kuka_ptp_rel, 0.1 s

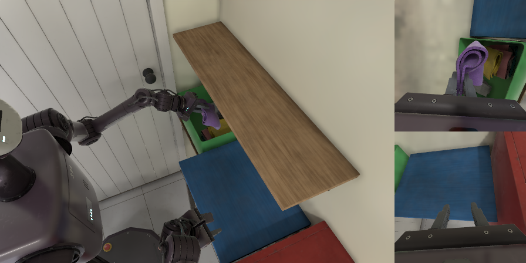R joints 44 57 -65 132 -53 -58 126, 451 -118 930, 64 16 -75, 12 -99 -10, 46. L joints 6 34 6 109 -41 -48 -34, 614 330 986, 82 0 -57, -57 0 -82, 11. Torso joints 748. Base. Camera 335 -364 1800, 20 58 -79, 93 -38 -5

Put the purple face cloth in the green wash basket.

L: PTP_REL {A1 3.17, A2 -0.23, A3 -0.82, A4 -3.55, A5 -2.05, A6 -0.30, A7 0.25}
L: GRIP(5.9)
